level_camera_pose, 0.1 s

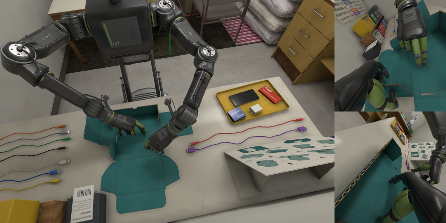R -209 738 333, 6 96 -27, 99 -4 10, 96, tips 17 -10 122, 23 97 126, 7 106 125, -9 40 66, -21 39 59. L -79 709 257, -12 99 -7, 87 14 48, 21, tips 16 -21 106, 17 -71 106, 6 -43 72, -10 -40 64, -21 -39 58. Base. Camera 755, -4 85 52, 100 5 0
R448685333506596473599496510096t500500500i500500500m500500500r500500500l500500500 L480677314488599493587514548021t500500500i500500500m500500500r500500500l500500500 B500500500

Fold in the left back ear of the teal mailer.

R447688334505596474599498510094t500502501i502499500m499500500 L472679312487599493586514548003t502484495i502513495m500500497r500500497l501500497
